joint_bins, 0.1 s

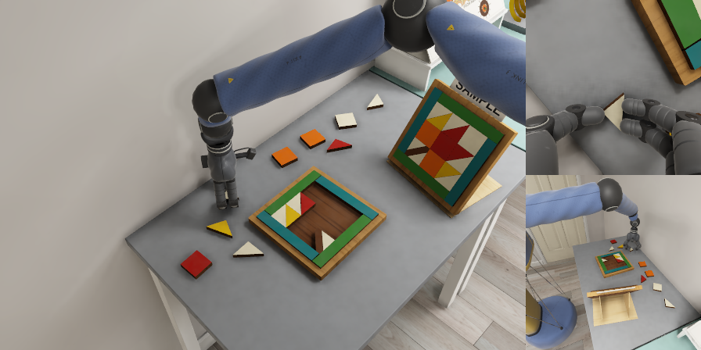R joints 100 7 -126 67 -61 21 9, 939 -20 12, 1 0 -100, -80 60 0, 21, tips 0 -24 159, 15 20 160, -15 20 160. Torso joints 716. Base. Camera 203 460 1045, 52 -43 -74, -68 -73 -6

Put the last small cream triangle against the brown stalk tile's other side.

129 129 129 129 127 128 128 11 128 128 128 128 128 128 128 128 128 128 128 128 128
